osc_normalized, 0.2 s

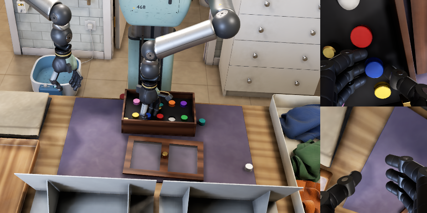R 397 -339 184, 0 0 -100, -50 87 0, 35, tips 0 -27 145, 23 26 147, 0 26 147, -23 25 147. L 425 -14 75, -1 0 -100, 91 -41 -1, 25, tips 0 23 145, 23 -18 147, 0 -19 147, -23 -18 147. Base. Camera 1822 -46 1314, -76 4 -65, 1 100 6

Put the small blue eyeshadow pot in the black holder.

[0.000, 0.000, 0.000, 0.000, 0.000, 0.000, 0.44, 0.000, 0.000, 0.000, 0.000, 0.000, 0.000, 0.000, 0.000, 0.000, 0.000, 0.000, 0.000, 0.000, 0.000, 0.000, 0.000, 0.000, 0.000, 0.61, 0.000, 0.000, 0.000, 0.000, -0.007, 0.000, 0.000, -0.017, 0.005, 0.000, -0.007, 0.000, 0.000, 0.000, 0.000]
